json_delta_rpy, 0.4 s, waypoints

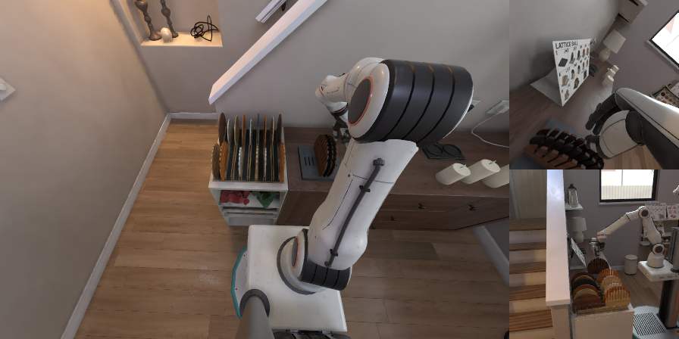R 583 -234 214, -1 -4 -100, -1 -100 4, 10, tips 21 51 177, 33 82 178, 9 82 178, -14 58 89, -31 57 80. Base. Camera 11 158 811, 54 2 -84, 3 -100 0

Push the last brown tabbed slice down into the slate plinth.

{"arm": {"position": {"x": -0.1, "y": -0.2, "z": -7.7}, "rotation": {"roll": -0.1, "pitch": 0.0, "yaw": -0.1}, "thumb": {"thumb_x": 0.2, "thumb_y": 0.0, "thumb_z": 0.0}, "index": {"index_x": 0.0, "index_y": 0.1, "index_z": 0.0}, "middle": {"middle_x": 0.0, "middle_y": -0.7, "middle_z": 0.1}, "ring": {"ring_x": 0.1, "ring_y": -1.4, "ring_z": 4.2}, "little": {"little_x": 0.7, "little_y": -1.4, "little_z": 3.5}}}
